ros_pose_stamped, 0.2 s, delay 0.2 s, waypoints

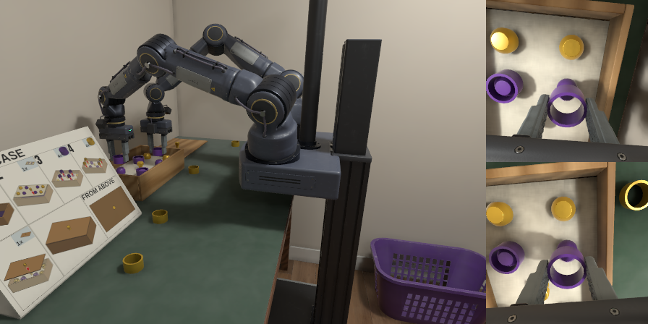R 549 -55 108, 0 0 -100, -100 -2 0, 42. L 637 68 105, 0 0 -100, 100 2 0, 43. Base. Camera -73 1022 464, 23 -92 -32, -97 -25 2
right_pose: {position: {x: 0.5490, y: -0.0552, z: 0.1078}, orientation: {x: 0.715, y: -0.699, z: 0.003, w: 0.000}}
right_gripper: {position: 0.0423}
left_pose: {position: {x: 0.6375, y: 0.0678, z: 0.1049}, orientation: {x: 0.700, y: 0.714, z: -0.002, w: 0.001}}
left_gripper: {position: 0.0425}
base: {forward: 0.0000, left: 0.0000, turn_left: 0.000}

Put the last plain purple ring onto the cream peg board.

right_pose: {position: {x: 0.5490, y: -0.0552, z: 0.0958}, orientation: {x: 0.710, y: -0.704, z: -0.001, w: -0.002}}
right_gripper: {position: 0.0378}
left_pose: {position: {x: 0.6375, y: 0.0678, z: 0.0949}, orientation: {x: 0.702, y: 0.713, z: -0.002, w: -0.004}}
left_gripper: {position: 0.0380}
base: {forward: 0.0002, left: -0.0006, turn_left: 0.000}
